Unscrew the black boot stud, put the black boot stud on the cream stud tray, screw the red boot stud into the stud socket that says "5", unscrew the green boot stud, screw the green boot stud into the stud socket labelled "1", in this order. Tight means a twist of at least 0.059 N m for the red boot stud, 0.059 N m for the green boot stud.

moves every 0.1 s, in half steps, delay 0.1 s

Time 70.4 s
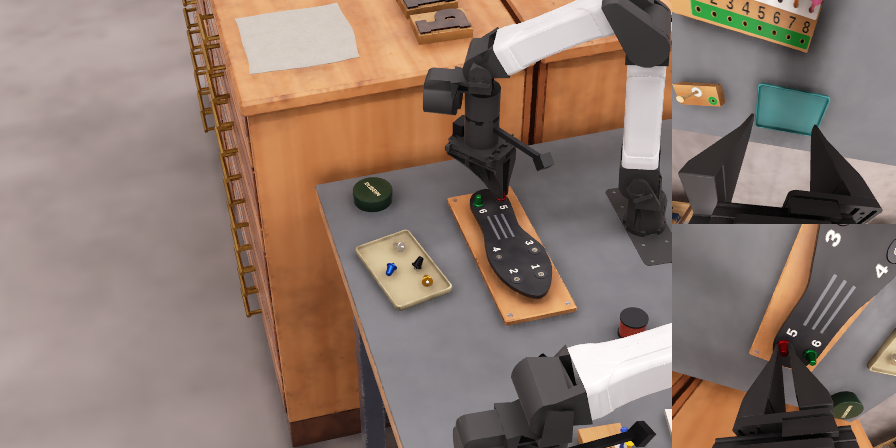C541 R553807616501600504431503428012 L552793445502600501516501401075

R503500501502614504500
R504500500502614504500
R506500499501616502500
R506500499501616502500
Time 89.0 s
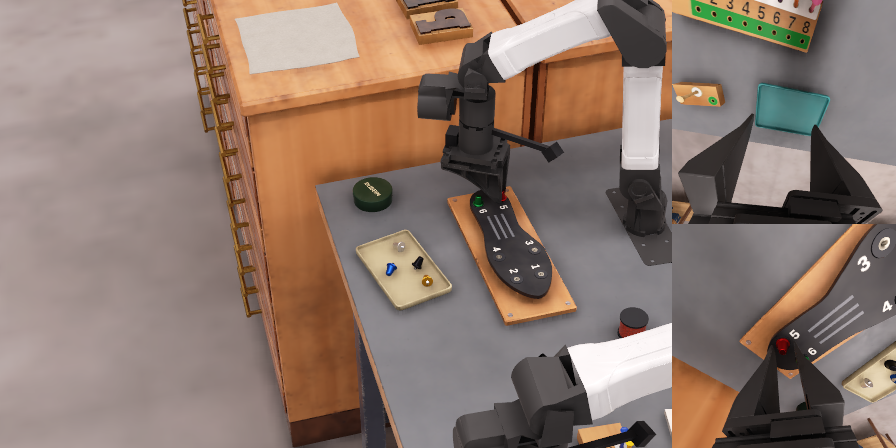C541 R552807616501600502492502400025 L552793445502600501516501401075

R502498499499368498500
R502498499499368498500
R500498500500368500500
R497498499500368500500
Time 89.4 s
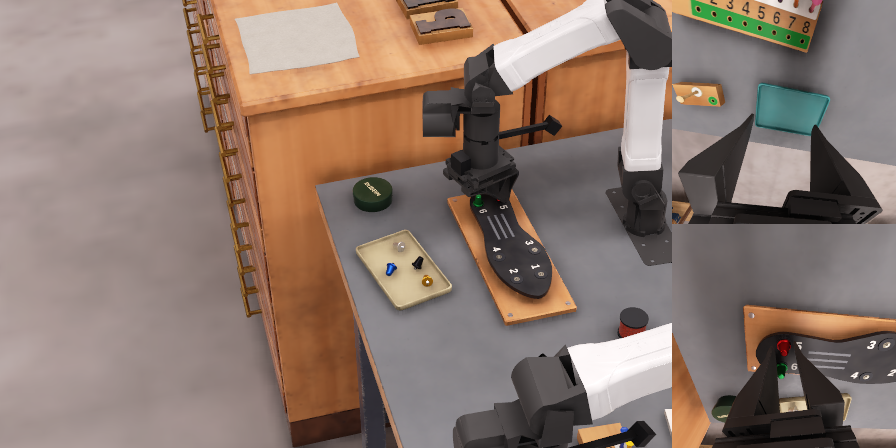C541 R552807616501600502562501422025 L552793445502600501516501401075

R502498499499368498500
R504498498501368497500
R507500501500370496500
R506500503500378496475
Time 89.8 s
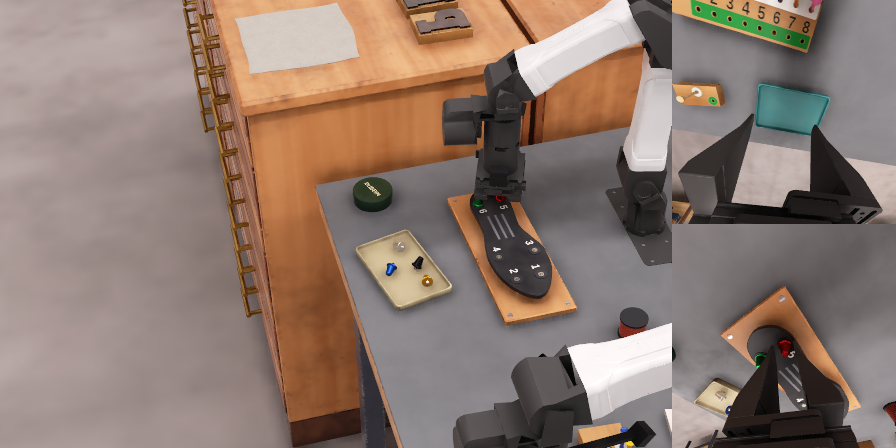C541 R552807616501600502600499507025 L552793445502600501516501401075

R506502503499420498500
R506502503499464498500
hold
R504500503500506500500
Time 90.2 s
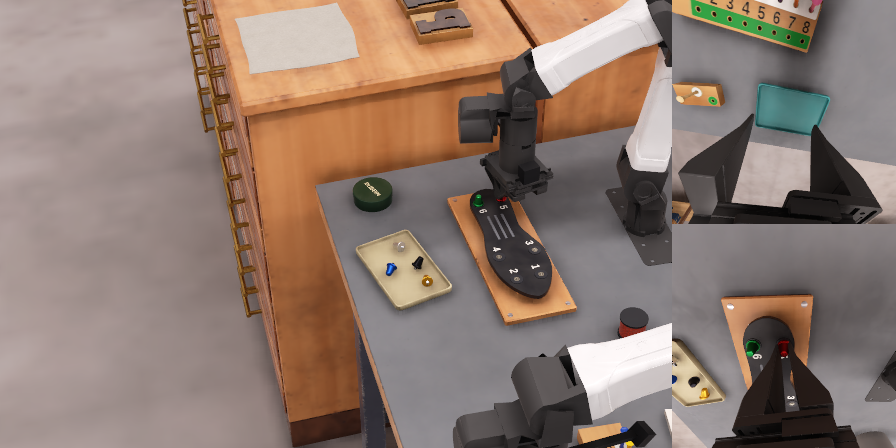C541 R552807616501600502591498542012 L552793445502600501516501401075

R498498496502546504500
R492496493501590506500
R492496498500622504500
R494496501499632503500
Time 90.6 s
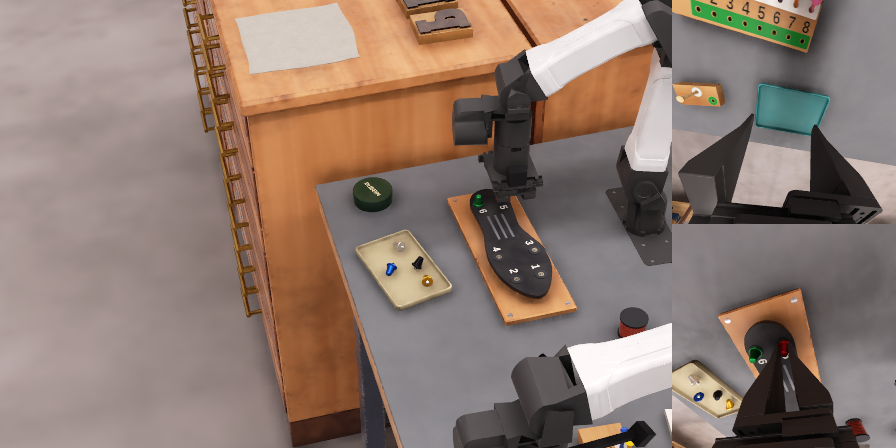C541 R552807616500600502600500494012 L552793445502600501516501401075

R494496501500632504500
R493498499500630504500
R496498500499632503500
R497498499499632503500
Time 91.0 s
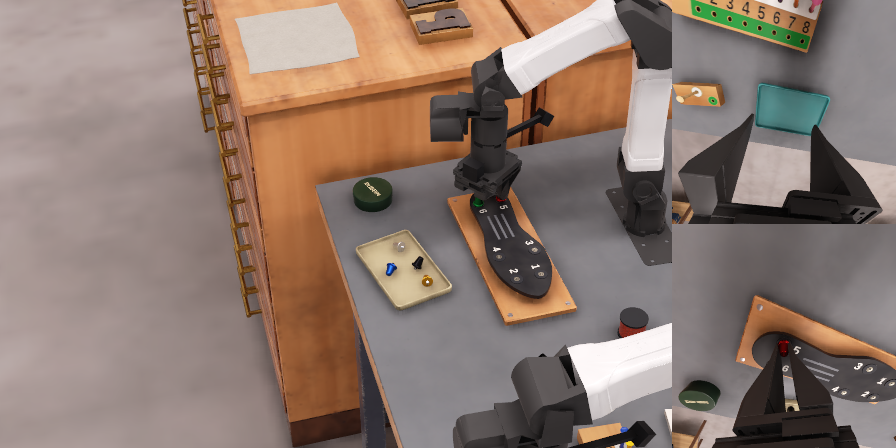C541 R553807616501600503560501420012 L552793445502600501516501401075

R497500499499632503500
R496500497500632504500
R501500497501632502500
R504498495499630503500
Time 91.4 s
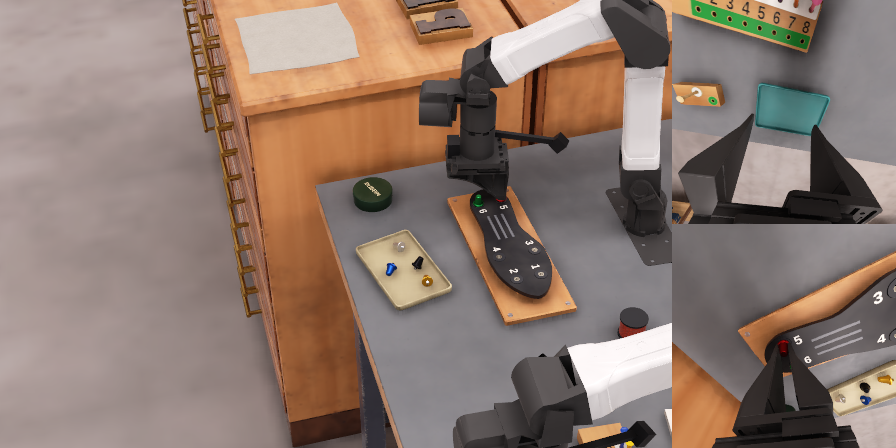C541 R553807616501600503490503401012 L552793445502600501516501401075

R503498496499634503500
R503498496500632504500
R503498496500632504500
R503500496500634504500
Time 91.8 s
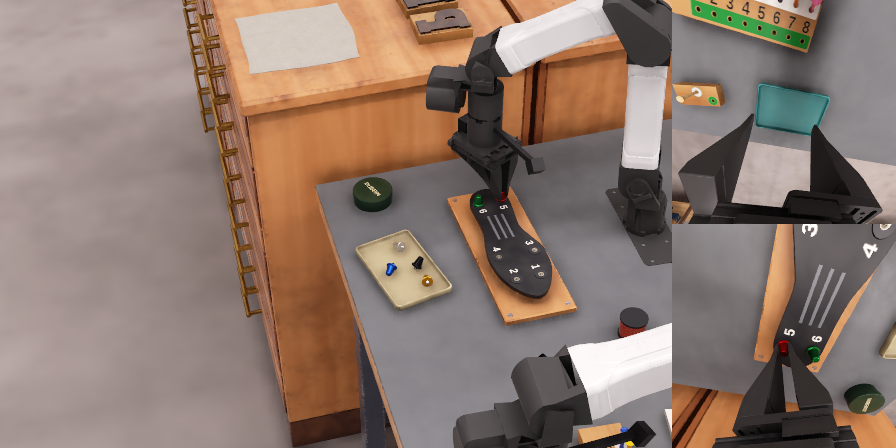C541 R553807616501600503412503453012 L552793445502600501516501401075

R504500495499632503500
R505500493499630503500
R506500490499628503500
R505500488499622503500
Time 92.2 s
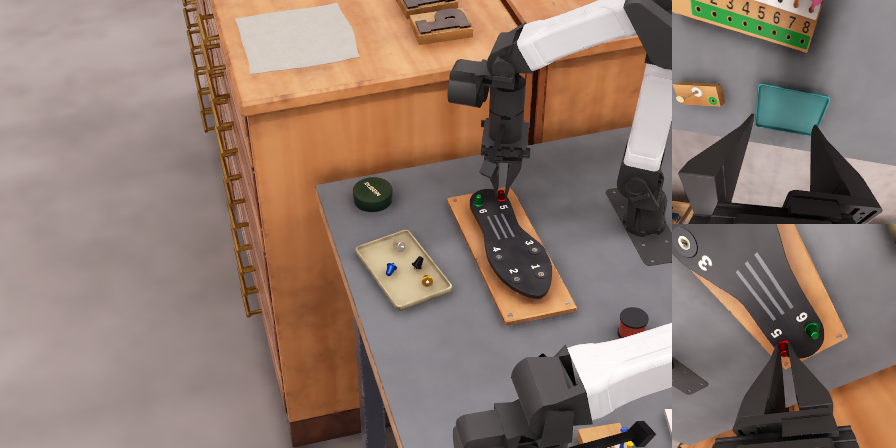C541 R553807615501600503407500536012 L552793445502600501516501401075

R506500490498582501500
R507500492497536499500
hold
hold
